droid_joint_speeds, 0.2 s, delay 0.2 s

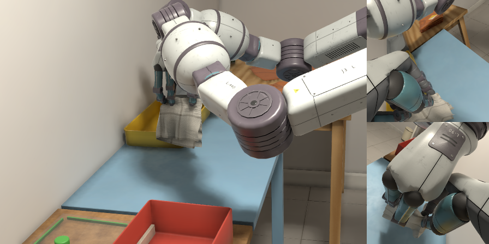R joints 80 33 -33 89 84 -88 -43, 779 -144 189, 3 6 -100, 17 98 7, 0, tips 22 48 154, 31 65 155, 5 62 153. L joints 94 15 -59 87 84 -85 -37, 704 -133 190, 3 8 -100, 19 98 9, 0, tips 19 -48 153, 30 -64 155, 5 -64 155. Torso joints 440. Base. Camera 489 1359 645, 16 -93 -33, -99 -14 -6

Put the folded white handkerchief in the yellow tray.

[0.00, 0.01, 0.30, -0.56, 0.31, 0.08, -0.70, 1.00, 0.000, 0.000, 0.000, 0.000, 0.000, 0.000, 0.000, 0.000, 0.000, 0.32, -0.56, -0.23, -0.77, -0.30, -0.06, -0.15, 1.00, 0.000, 0.000, 0.000, 0.000, 0.000, 0.000, 0.000, 0.000, 0.000, 0.000, 0.000, 0.000, 0.00]
